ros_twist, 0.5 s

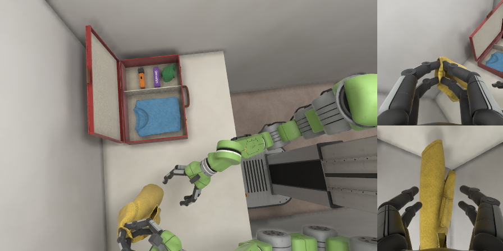R 570 -24 351, 73 40 -56, -53 84 -9, 81, tips 19 -50 147, 18 47 147, -18 47 147, -18 -48 147. L 683 53 620, 79 -36 -50, -60 -64 -48, 0, tips 19 9 145, 18 -6 143, -18 -8 144, -18 7 144. Base. Camera 515 -77 1257, -2 -19 -98, -99 12 -1

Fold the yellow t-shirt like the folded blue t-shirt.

right_twist: {linear: {x: 0.028, y: 0.020, z: -0.002}, angular: {x: -0.14, y: -0.01, z: 0.15}}
right_gripper: {position: 0.067}
right_thumb: {thumb_x: 0.000, thumb_y: 0.013, thumb_z: 0.001}
right_index: {index_x: 0.000, index_y: -0.009, index_z: 0.000}
right_middle: {middle_x: 0.000, middle_y: -0.010, middle_z: 0.000}
right_ring: {ring_x: 0.000, ring_y: 0.012, ring_z: 0.001}
left_twist: {linear: {x: 0.000, y: 0.000, z: 0.000}, angular: {x: 0.00, y: 0.00, z: 0.00}}
left_gripper: {position: 0.000}
left_thumb: {thumb_x: 0.000, thumb_y: 0.000, thumb_z: 0.000}
left_index: {index_x: 0.000, index_y: 0.000, index_z: 0.000}
left_middle: {middle_x: 0.000, middle_y: 0.000, middle_z: 0.000}
left_ring: {ring_x: 0.000, ring_y: 0.000, ring_z: 0.000}
cmd_vel: {linear: {x: 0.000, y: 0.000}, angular: {z: 0.000}}
